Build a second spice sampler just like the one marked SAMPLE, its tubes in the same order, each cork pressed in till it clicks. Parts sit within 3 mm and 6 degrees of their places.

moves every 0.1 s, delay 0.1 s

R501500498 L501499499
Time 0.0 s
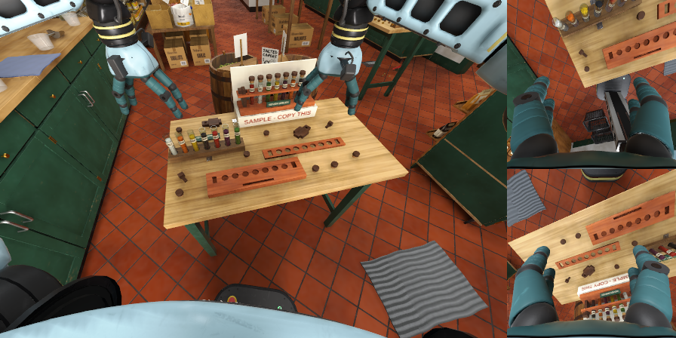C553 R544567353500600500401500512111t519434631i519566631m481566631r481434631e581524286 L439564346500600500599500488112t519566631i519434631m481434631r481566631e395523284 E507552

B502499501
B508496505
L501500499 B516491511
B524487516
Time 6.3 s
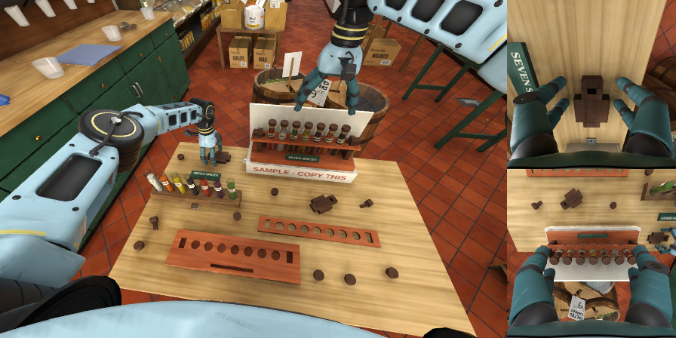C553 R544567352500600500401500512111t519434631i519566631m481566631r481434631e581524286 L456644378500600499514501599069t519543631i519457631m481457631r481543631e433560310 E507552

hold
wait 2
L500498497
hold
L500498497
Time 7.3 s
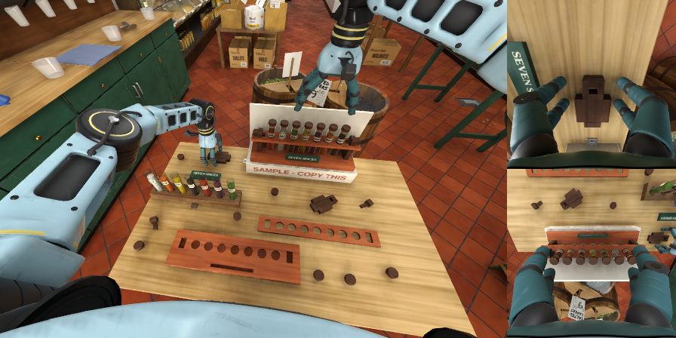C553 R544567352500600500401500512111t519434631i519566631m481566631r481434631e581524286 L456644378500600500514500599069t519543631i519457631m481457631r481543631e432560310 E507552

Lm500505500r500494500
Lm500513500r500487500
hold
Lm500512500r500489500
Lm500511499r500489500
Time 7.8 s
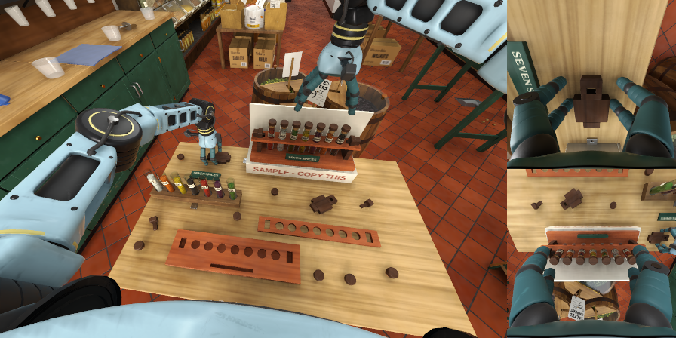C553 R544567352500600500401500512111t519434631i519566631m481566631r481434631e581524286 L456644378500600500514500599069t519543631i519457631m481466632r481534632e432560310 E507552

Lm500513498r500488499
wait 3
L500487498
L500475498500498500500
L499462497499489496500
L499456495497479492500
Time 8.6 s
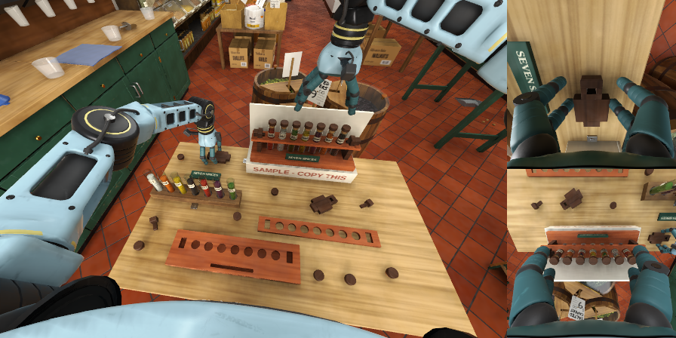C553 R544567352500600500401500512111t519434631i519566631m481566631r481434631e581524286 L456641377500600500514500599069t519543631i519457631m481467632r481534632e431558310 E507552

L497451490495468488500
L497449485493462486500
L496449477491458485500e459470484
L495451470489457484500
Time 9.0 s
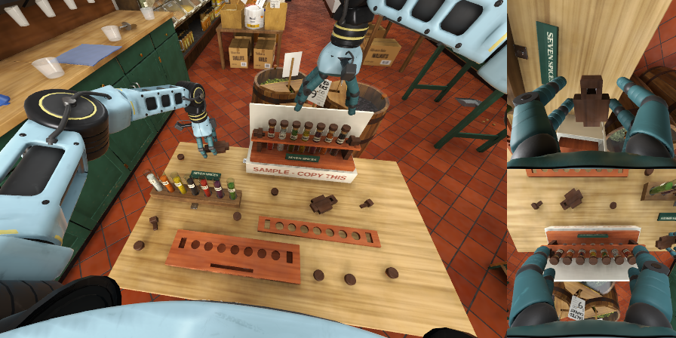C553 R544567352500600500401500512111t519434631i519566631m481566631r481434631e581524286 L456627376511599498485504599069t519543631i519457631m481467632r481534632e422549309 E507552

L495456463486457484500
L494461457484458484500
L494466452482459484500
L494471449480459485500
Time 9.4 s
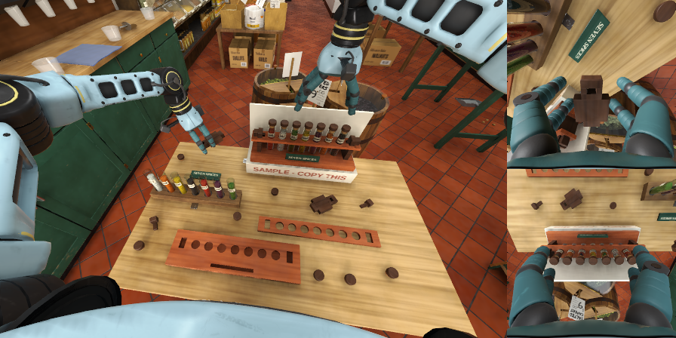C553 R544567352500600500401500512111t519434631i519566631m481566631r481434631e581524286 L455613366529596496444521580069t519543631i519457631m481467632r481534632e406540301 E507552

L494477446478460485500
L494481444476461485500e456510457
L494484443474462486500
L494485443472464486500
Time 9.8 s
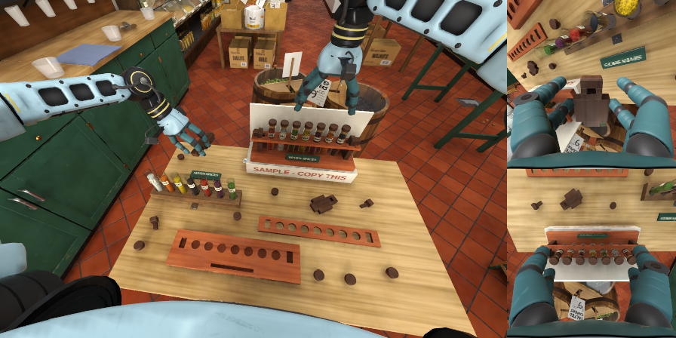C553 R544567352500600500401500512111t519434631i519566631m481566631r481434631e581524286 L453604349547588493421545542069t519543631i519457631m481467632r481534632e390539288 E507552

L494487443470465486500
L494488443469466486500
L494488442467467487500
L494489442466469487500
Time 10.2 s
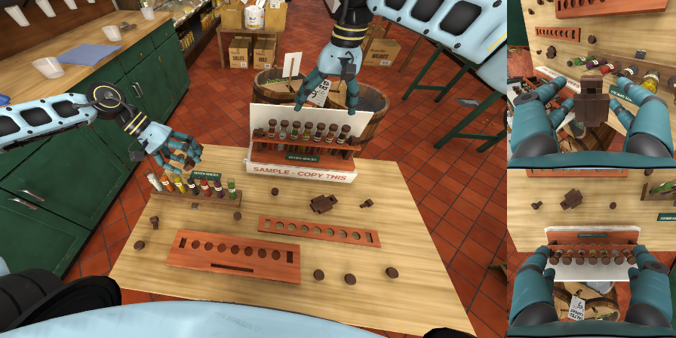C553 R544567353500600500401500512111t519434631i519566631m481566631r481434631e581524286 L451600330565576490424564487069t519543631i519457631m481467632r481534632e377548267 E507552

L494492441465471487500
L494495442463472487500
L494501442462474488500e496524441
L495508443460476488500e500516443
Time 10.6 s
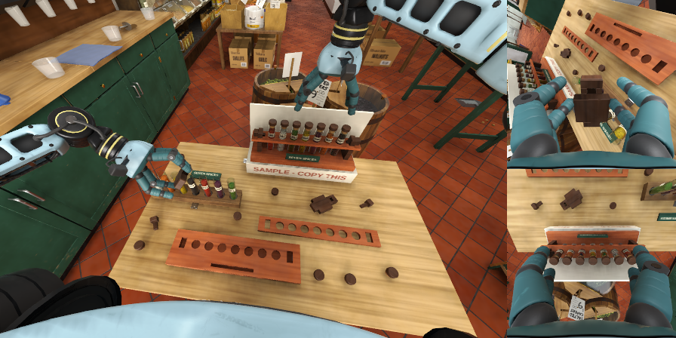C553 R544567353500600500401500512111t519434631i519566631m481566631r481434631e581524287 L450597312578561488445559441069t519543631i519457631m481467632r481534632e373559247 E507552

L495518446459478489500e502503451
L495528452459479489500e502491462
L495539461458481489500e500484484
L496546471458483490500e497480509
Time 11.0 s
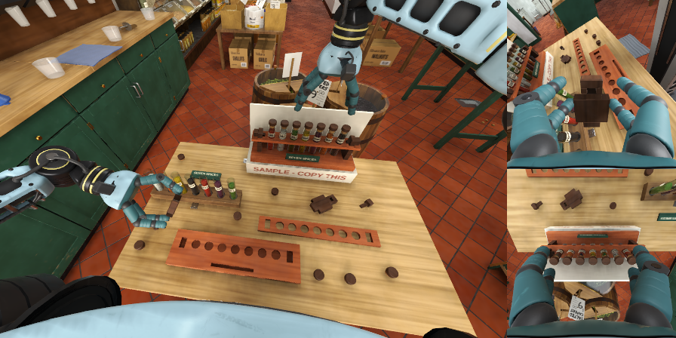C553 R544567353500600500401500512111t519434631i519566631m481566631r481434631e581524287 L448601297587547486467536413069t519543631i519457631m481467632r481534632e373560235 E507552

L497546481462486491500e496484528
L499542489469490493500e497491536
R501500499 L500533494480494496500e498497531
L500523496
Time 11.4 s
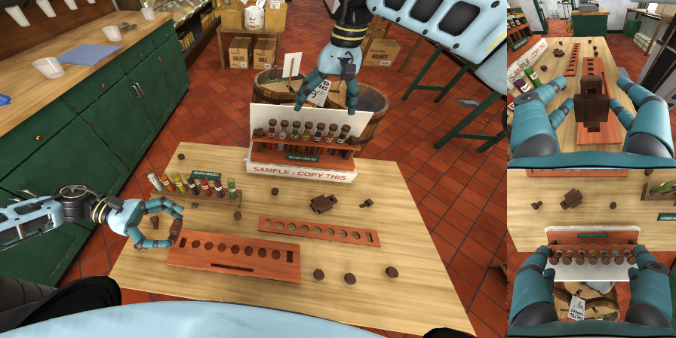C553 R544567353500600500401500512111t519434631i519566631m481566631r481434631e581524287 L447615290594530485485498401069t519543631i519457631m481467632r481534632e372555240 E507552

L500513498
L501506498
L501503499
L501501499
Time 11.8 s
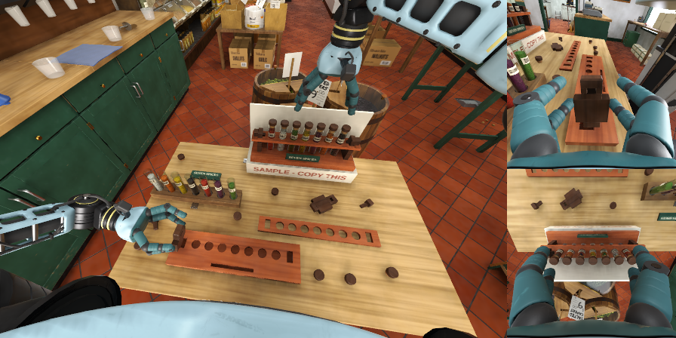C553 R544567353500600500401500512111t519434631i519566631m481566631r481434631e581524287 L447621289595527484487489401069t519543631i519457631m481467632r481534632e372555245 E507552

hold
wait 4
L501499500
hold
hold
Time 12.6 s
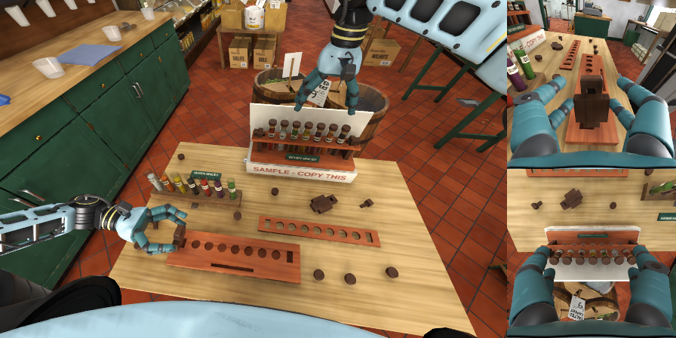C553 R544567353500600500401500512111t519434631i519566631m481566631r481434631e581524287 L447621289595527484487489401069t519543631i519457631m481467632r481534632e372555245 E507552

L501500499
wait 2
L501502500
L500504501
L500505501
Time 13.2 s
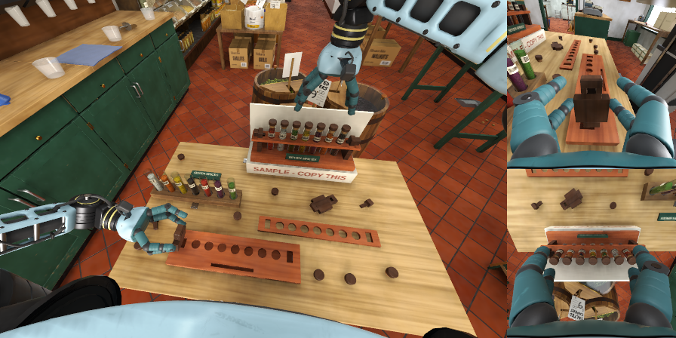C553 R544567353500600500401500512111t519434631i519566631m481566631r481434631e581524287 L447621290595527484487489401069t519543631i519457631m481467632r481534632e372555246 E507552

L501506501
L503506501
L505505502
L506504503
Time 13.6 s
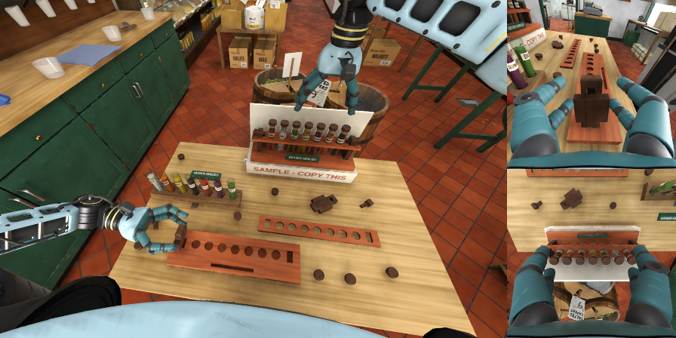C553 R544567353500600500401500512111t519434631i519566631m481566631r481434631e581524287 L448624290595527484487489401069t519543631i519457631m481467632r481534632e373556249 E507552

L506504503
L505503502
L503502501
L498501498503500500500
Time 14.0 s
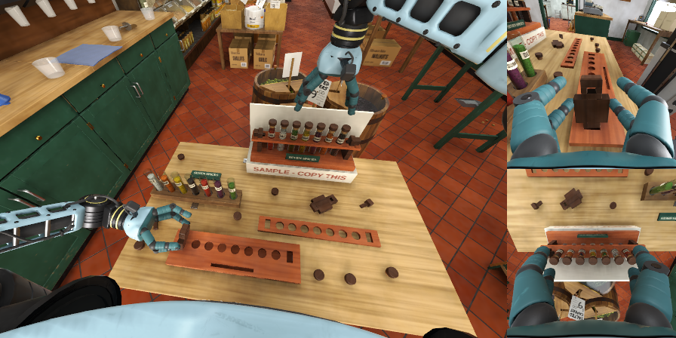C553 R544567353500600500401500512111t519434631i519566631m481566631r481434631e581524287 L449625291595527484487489401069t519543631i519457631m481467632r481534632e373556251 E507552

L493501496506500500500
L490502494508500499500
L489503493509500499500
L491505494507500499500
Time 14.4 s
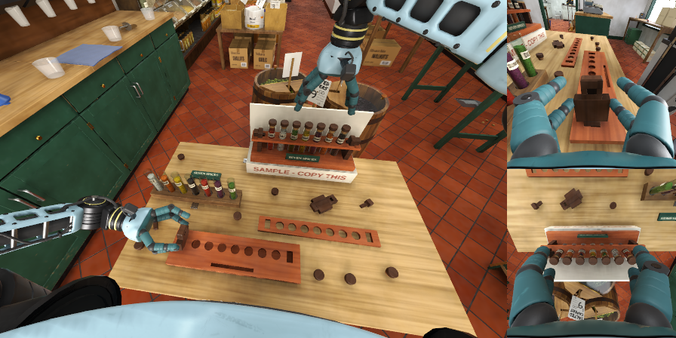C553 R544567353500600500401500512111t519434631i519566631m481566631r481434631e581524287 L447625291595528486487493401069t519543631i519457631m481467632r481534632e373556249 E507552

L494505495505500500500
L497506497503500500500
L499505498
hold
